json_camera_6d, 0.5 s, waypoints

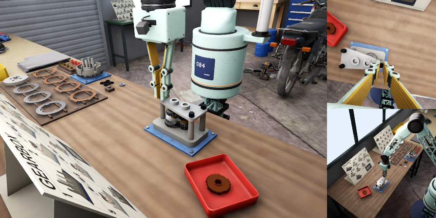R -5 -55 689, 3 86 50, -76 -31 57, 12. Base. Camera 1245, -3 -86 -50
{"arm": {"position": [-0.005, -0.055, 0.689], "rotation": [-0.650, 0.399, -0.646, -0.759, -0.306, 0.574], "gripper": 0.012}, "base": [0.000, 0.000, 0.000]}

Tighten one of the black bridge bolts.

{"arm": {"position": [-0.005, -0.055, 0.689], "rotation": [-0.999, 0.045, -0.005, -0.027, -0.505, 0.863], "gripper": 0.000}, "base": [0.000, 0.000, 0.000]}
